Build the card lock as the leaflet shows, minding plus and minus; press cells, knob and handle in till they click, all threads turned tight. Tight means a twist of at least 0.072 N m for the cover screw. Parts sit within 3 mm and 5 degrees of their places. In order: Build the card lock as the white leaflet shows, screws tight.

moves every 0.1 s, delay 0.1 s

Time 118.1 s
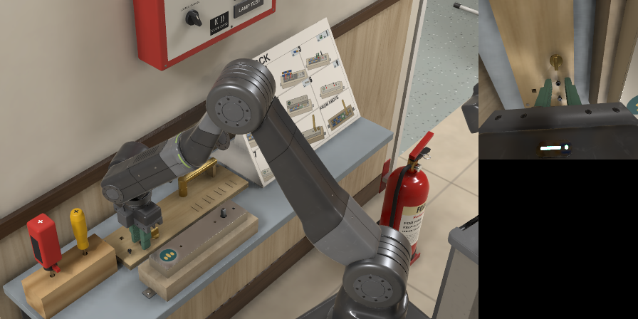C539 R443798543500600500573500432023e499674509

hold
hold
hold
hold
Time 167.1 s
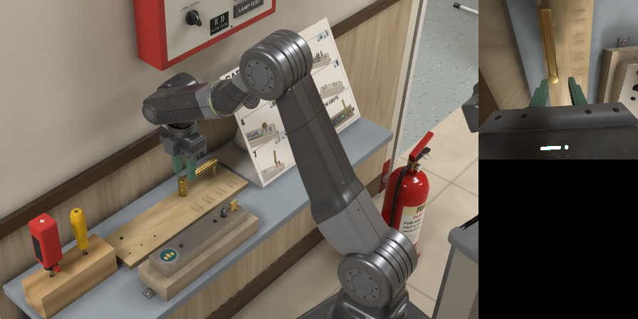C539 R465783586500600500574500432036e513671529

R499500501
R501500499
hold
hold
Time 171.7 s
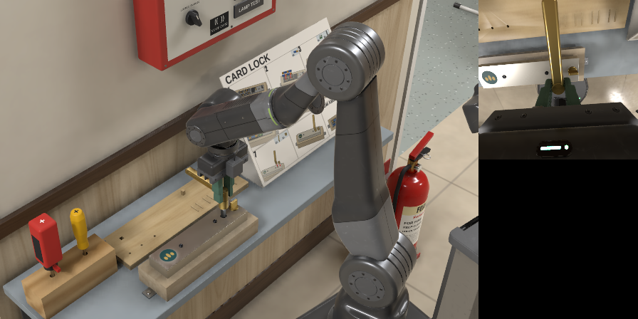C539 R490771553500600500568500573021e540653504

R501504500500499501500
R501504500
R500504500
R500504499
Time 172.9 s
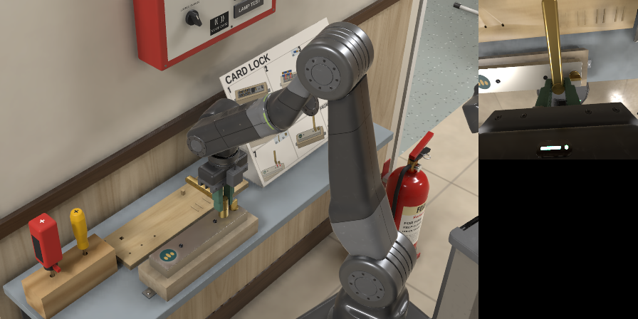C539 R490778553500600500568500574021e537654506

R501507499
R501508499
hold
R501507500500500500500
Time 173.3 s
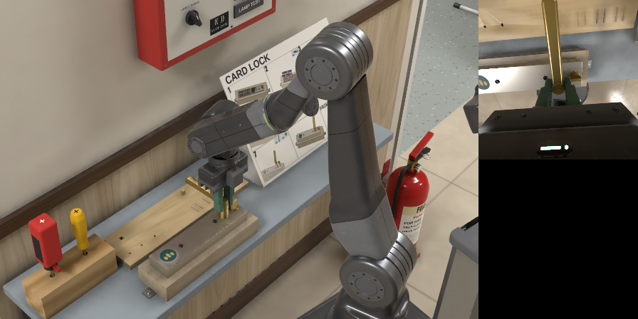C539 R490778553500600500568500574021e536655507

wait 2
R501504500500500500511
R501501500
R501500500
hold
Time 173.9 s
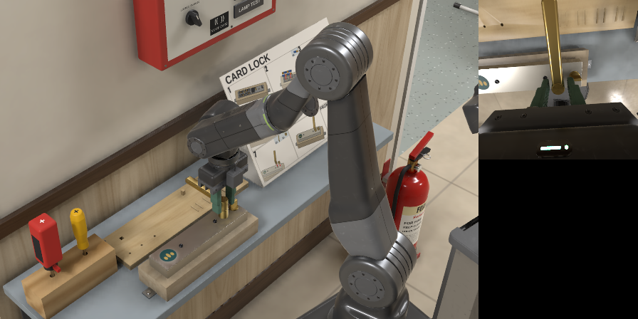C539 R490778553500600500568500574032e536655506

hold
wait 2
R500492499
R501483499
R503476497
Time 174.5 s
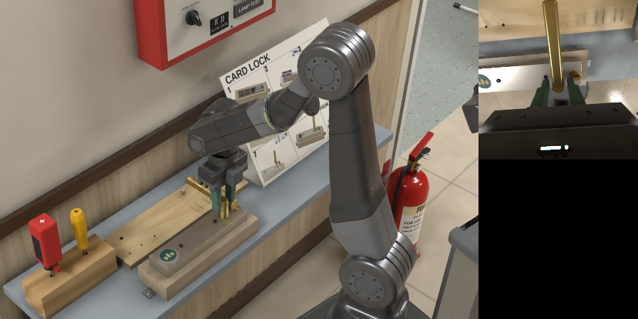C539 R490775553500600500568500574032e539654505

R506471494500500500538
R512469489
R517471485
R518476484
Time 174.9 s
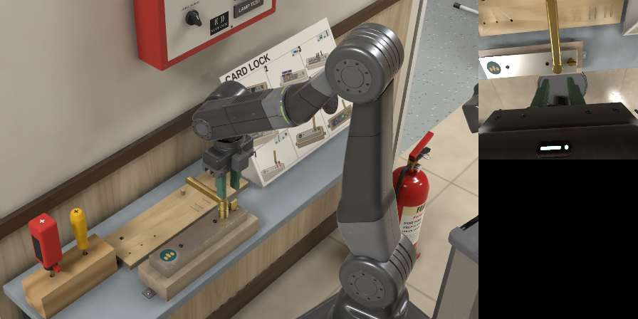C539 R495762548500600500568500574032e551650497

R516481485
R514484487
R512487489
R509490492
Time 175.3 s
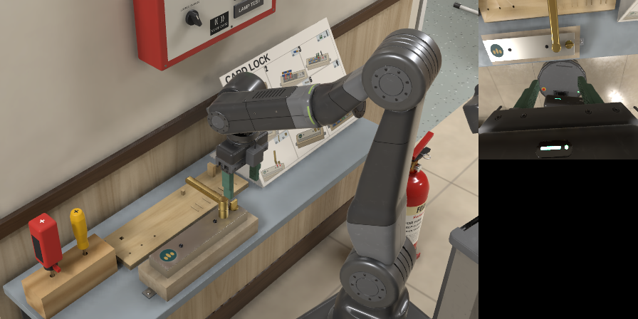C539 R501754543500600500568500574070e563649491

R506493494
R503497497
R502499499
hold
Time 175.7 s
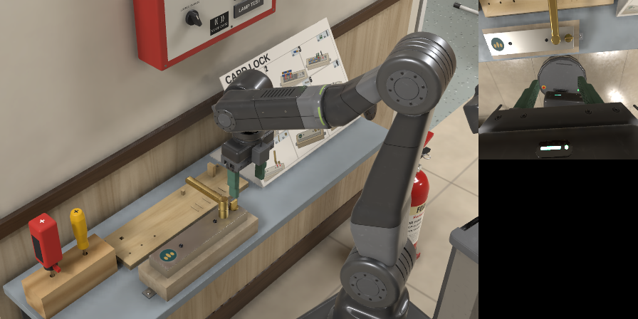C539 R503752541500600500568500574070e566649489

R500500500
hold
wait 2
R499500501
hold
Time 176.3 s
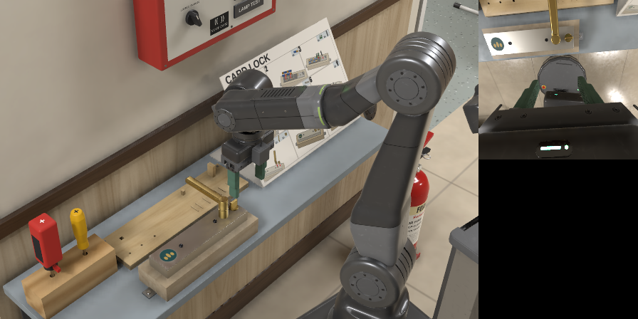C539 R502752541500600500568500574070e565649490

R500500500
hold
hold
hold
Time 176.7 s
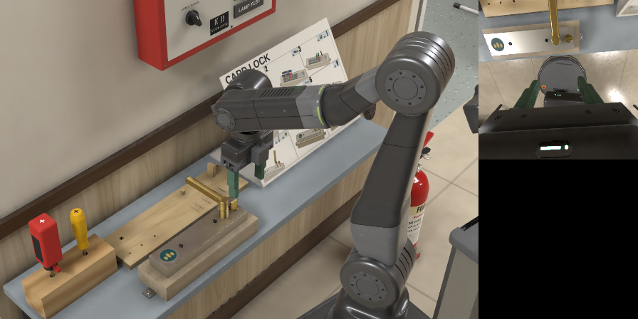C539 R502752541500600500568500574070e565649490

hold
hold
hold
hold
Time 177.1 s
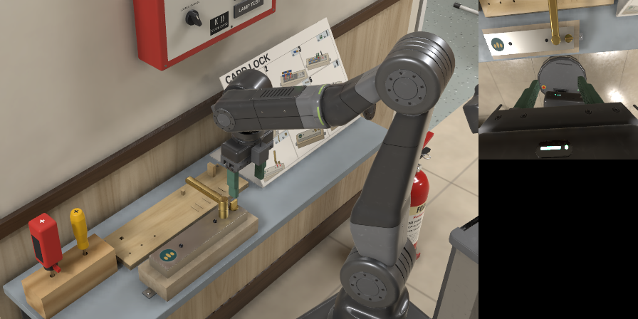C539 R502752541500600500568500574070e565649490

done
